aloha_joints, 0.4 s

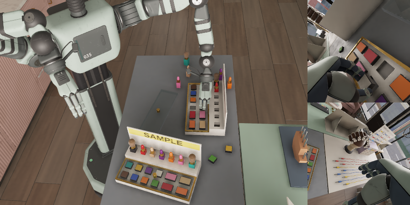R joints 155 39 62 113 73 -16 -19, 462 -187 449, 0 0 -100, 100 0 0, 81, tips 13 -10 103, 18 89 104, 3 90 105, -11 90 102. L joints 119 49 -13 105 -28 -2 -87, 411 349 45, 1 -1 -100, -77 63 -1, 23, tips 12 -20 105, 20 -57 105, 5 -56 105, -8 -35 47. Torso joints 816. Base. Camera 1184 -269 1120, -62 30 -72, 52 85 -10
[2.071, 0.851, -0.219, 1.838, -0.497, -0.039, -1.522, 0.29, 0.012, -0.020, 0.105, 0.020, -0.057, 0.105, 0.005, -0.056, 0.105, -0.008, -0.035, 0.047, 2.713, 0.687, 1.091, 1.979, 1.282, -0.287, -0.328, 1.00, 0.013, -0.010, 0.103, 0.018, 0.089, 0.104, 0.003, 0.090, 0.105, -0.011, 0.090, 0.102, 0.816, 0.000, 0.000, 0.000]

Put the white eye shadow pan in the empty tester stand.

[2.032, 0.853, -0.196, 1.810, -0.503, -0.048, -1.519, 0.11, 0.014, -0.031, 0.102, 0.019, -0.052, 0.104, 0.005, -0.050, 0.103, -0.008, -0.035, 0.047, 2.713, 0.688, 1.091, 1.980, 1.282, -0.287, -0.328, 1.00, 0.013, -0.010, 0.103, 0.018, 0.089, 0.104, 0.003, 0.090, 0.105, -0.011, 0.090, 0.102, 0.816, 0.000, 0.000, 0.000]
